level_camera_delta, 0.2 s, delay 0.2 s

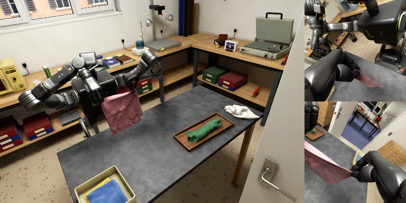R -325 516 847, 11 99 -5, 58 -11 -81, 0, tips 15 43 125, 22 50 126, 7 51 127, -12 47 122, -27 49 109. L -153 515 972, -5 99 9, 100 5 2, 0, tips 15 -40 125, 21 -53 127, 2 -49 125, -12 -47 122, -28 -49 109. Base. Camera 823, -4 54 84, 100 8 0

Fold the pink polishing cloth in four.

R499503501500500501500t504535480i496479490m498486492r500500500l500500500 L500503501500500500500t505462480i498524489m503509495r500500500l500500500 B500500500
